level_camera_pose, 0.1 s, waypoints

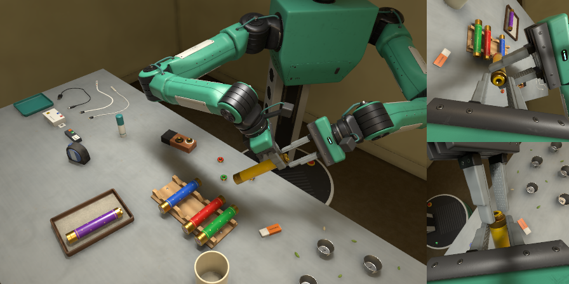R 177 586 616, 57 82 -3, -3 -1 -100, 29. L 203 573 614, -82 58 3, -44 -66 61, 31. Camera 793, 1 65 76, 100 -1 0
R544647404557582497497499400029 L551643404418558503456434561031

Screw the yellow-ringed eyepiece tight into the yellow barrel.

R544647404557582497497499400000
